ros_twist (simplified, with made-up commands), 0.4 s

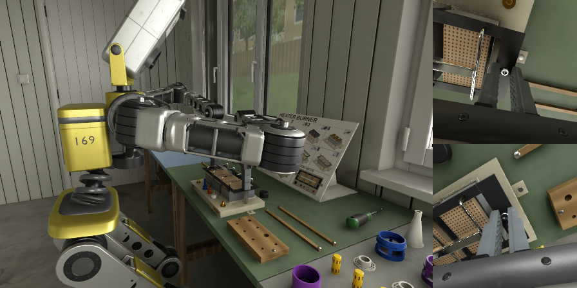R 374 -128 83, 2 -1 -100, -23 -97 1, 10. L 367 115 83, -1 0 -100, -5 100 0, 15. Base. Camera -6 -779 398, 38 89 -23, 92 -39 -1

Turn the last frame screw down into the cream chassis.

right_twist: {linear: {x: 0.000, y: 0.000, z: 0.000}, angular: {x: 0.06, y: -0.02, z: -2.21}}
right_gripper: {position: 0.000}
left_twist: {linear: {x: -0.001, y: 0.001, z: 0.001}, angular: {x: 0.01, y: -0.01, z: 2.02}}
left_gripper: {position: 0.015}
cmd_vel: {linear: {x: 0.000, y: 0.000}, angular: {z: 0.000}}
